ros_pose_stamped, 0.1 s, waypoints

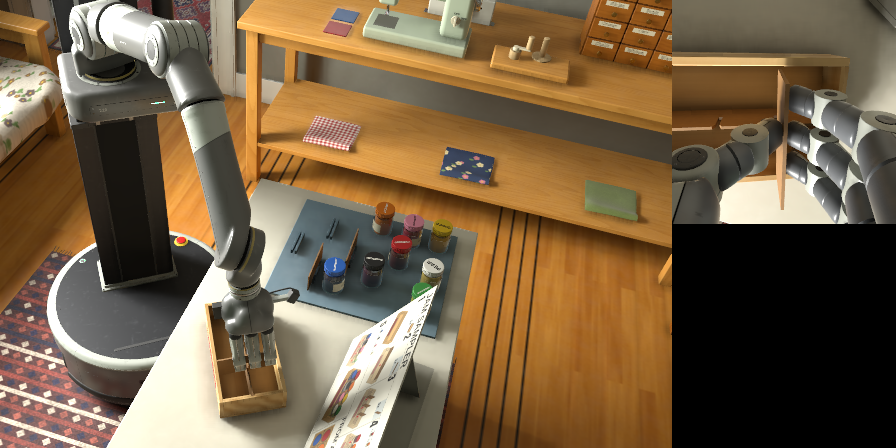R 777 150 887, 14 6 -99, 98 -15 13, 0, tips 0 -11 176, 30 9 178, 0 9 178, -30 10 177. Base. Camera 1603 -92 2087, -65 31 -69, 35 93 8
pose: {position: {x: 0.7768, y: 0.1495, z: 0.8874}, orientation: {x: 0.753, y: 0.653, z: 0.071, w: 0.025}}
gripper: {position: 0.0000}
thumb: {thumb_x: 0.0000, thumb_y: -0.0114, thumb_z: 0.1756}
index: {index_x: 0.0303, index_y: 0.0087, index_z: 0.1779}
middle: {middle_x: 0.0000, middle_y: 0.0089, middle_z: 0.1779}
ring: {ring_x: -0.0303, ring_y: 0.0098, ring_z: 0.1772}
base: {forward: 0.0000, left: 0.0000, turn_left: 0.000}

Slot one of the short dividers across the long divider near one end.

pose: {position: {x: 0.7766, y: 0.1528, z: 0.8717}, orientation: {x: 0.752, y: 0.656, z: 0.044, w: 0.045}}
gripper: {position: 0.0006}
thumb: {thumb_x: 0.0000, thumb_y: 0.0070, thumb_z: 0.1669}
index: {index_x: 0.0303, index_y: -0.0007, index_z: 0.1741}
middle: {middle_x: 0.0000, middle_y: -0.0039, middle_z: 0.1720}
ring: {ring_x: -0.0303, ring_y: 0.0014, ring_z: 0.1739}
